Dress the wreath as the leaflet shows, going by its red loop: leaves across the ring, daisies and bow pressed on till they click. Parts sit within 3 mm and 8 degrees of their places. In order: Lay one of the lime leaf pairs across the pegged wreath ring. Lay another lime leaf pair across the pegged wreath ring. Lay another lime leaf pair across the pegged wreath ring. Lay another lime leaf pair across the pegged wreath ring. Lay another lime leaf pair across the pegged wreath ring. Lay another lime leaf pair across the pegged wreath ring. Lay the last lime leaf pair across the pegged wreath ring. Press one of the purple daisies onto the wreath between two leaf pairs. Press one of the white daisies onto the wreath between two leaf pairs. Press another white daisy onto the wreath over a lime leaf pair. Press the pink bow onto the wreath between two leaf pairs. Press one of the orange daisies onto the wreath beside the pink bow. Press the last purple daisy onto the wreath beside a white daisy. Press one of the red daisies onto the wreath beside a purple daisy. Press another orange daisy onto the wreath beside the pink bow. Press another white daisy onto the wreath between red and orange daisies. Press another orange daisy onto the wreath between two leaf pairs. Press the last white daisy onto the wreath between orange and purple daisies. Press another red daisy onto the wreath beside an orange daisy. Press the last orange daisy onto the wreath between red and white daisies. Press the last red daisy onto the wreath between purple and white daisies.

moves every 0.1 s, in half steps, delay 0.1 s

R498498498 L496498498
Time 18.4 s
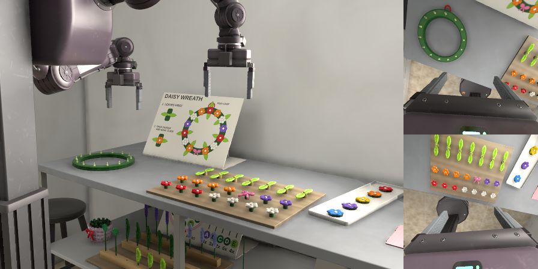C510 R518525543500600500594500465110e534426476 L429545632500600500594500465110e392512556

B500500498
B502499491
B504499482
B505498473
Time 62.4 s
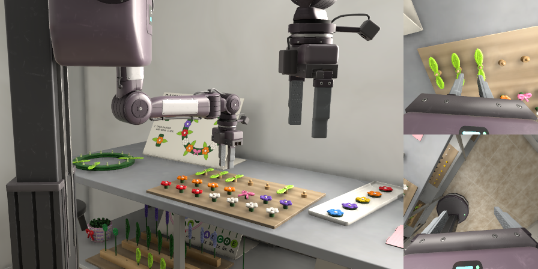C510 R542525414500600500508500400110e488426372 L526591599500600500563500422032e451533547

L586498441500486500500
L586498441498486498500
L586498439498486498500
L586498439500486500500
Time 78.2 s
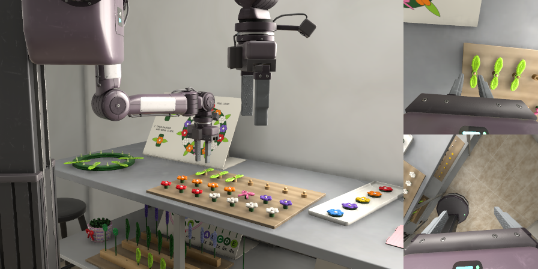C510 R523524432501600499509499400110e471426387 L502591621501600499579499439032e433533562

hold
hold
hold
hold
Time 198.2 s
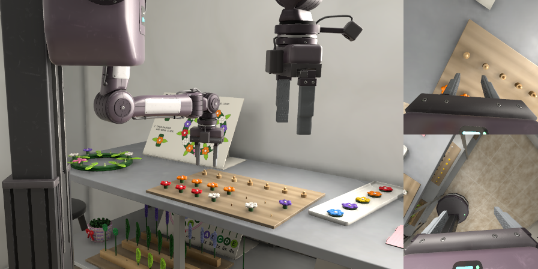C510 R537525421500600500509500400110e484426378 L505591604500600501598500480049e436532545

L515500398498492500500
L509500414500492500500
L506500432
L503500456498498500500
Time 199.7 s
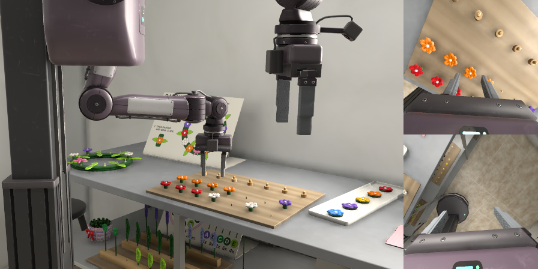C510 R537525421500600500509500400110e484426378 L510591575500600500599500486049e425530545

hold
hold
L496512500
L496524500500498498500
L496532500
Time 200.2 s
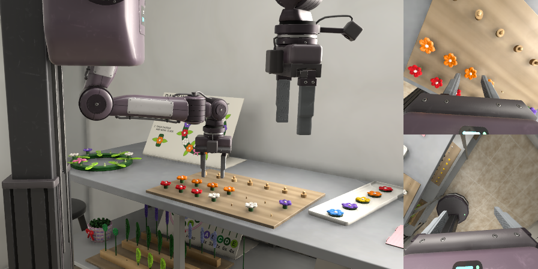C510 R537525421500600500509500400110e484426378 L509594575500600500599500487049e425530544

L496534500500500500500
L498530502
L498522502
L498514502
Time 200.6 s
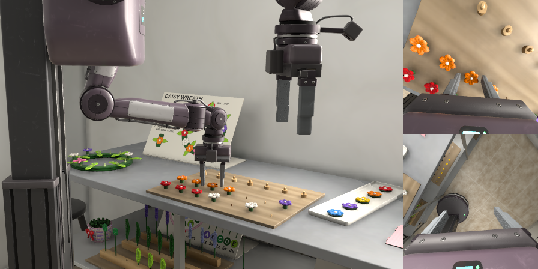C510 R537525421500600500509500400110e484426378 L509600575500600500599500487049e426530543

L498506502
L498502500
hold
hold
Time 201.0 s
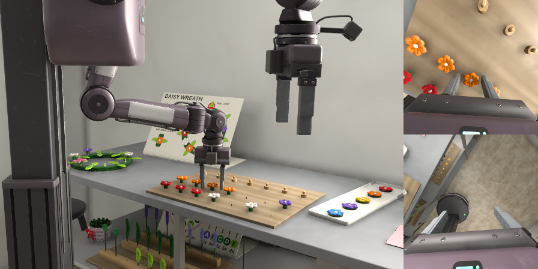C510 R537525421500600500509500400110e484426378 L509601575500600500599500487049e427530542

L500500502500500500479
hold
hold
hold
hold
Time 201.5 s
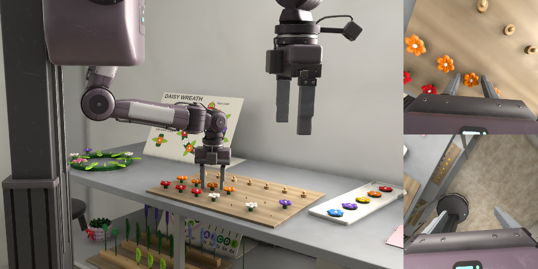C510 R537525421500600500509500400110e484426378 L509601575500600500599500487044e427530542

hold
hold
hold
L498486502
L498472502
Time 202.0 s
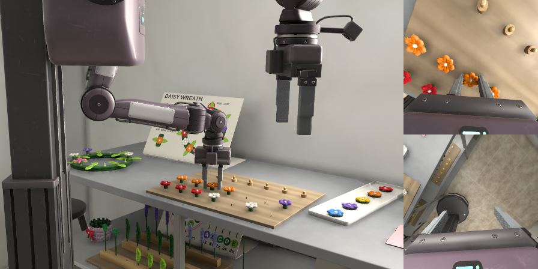C510 R537525421500600500509500400110e484426378 L509601575500600500599500487034e426530543

L496464504
L496462512
L495466530
L494476550
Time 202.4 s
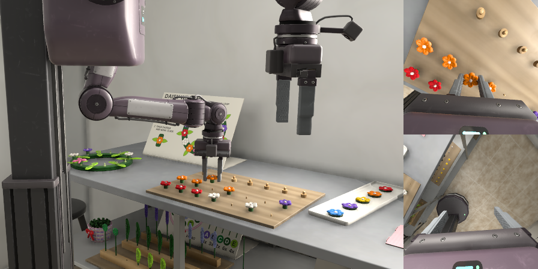C510 R537525421500600500509500400110e484426378 L509593577500600500599500487034e426530544

L492488576
L485498598500498500500
L479500607
L475500607
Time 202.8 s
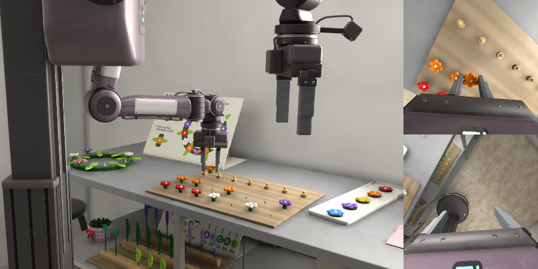C510 R537525421500600500509500400110e484426378 L507591595500600499599500487034e434532544

L469500605502498500500
L463498603
L455498601
L449498596500498500500
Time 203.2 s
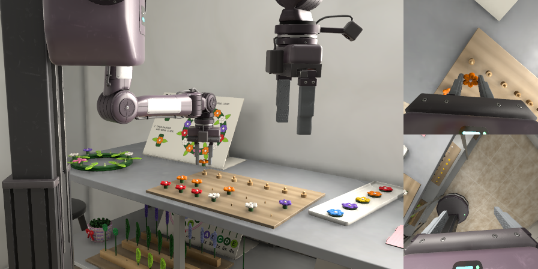C510 R537525421500600500509500400110e484426378 L500591618500600500599500488034e443533549

L441500590
L433500584502498500500
L424498578502498500500
L416498569
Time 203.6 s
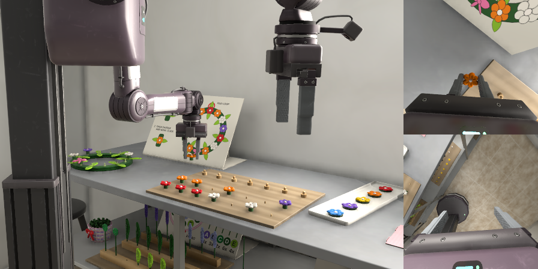C510 R537525421500600500509500400110e484426378 L487591637500600500599500490034e447532557

L408500559500498500500
L404498551
L401498541502498500500
L397498533
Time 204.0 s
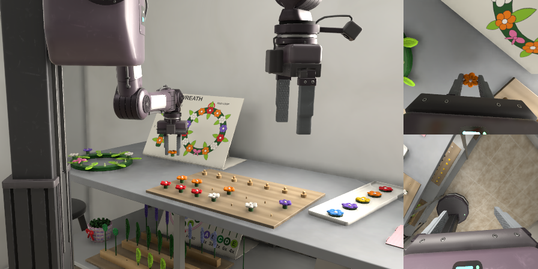C510 R537525421500600500509500400110e484426378 L467591650501600500600499491034e447532562

L395500525500498502500
L393498519
L392498511500498500500
L392498507
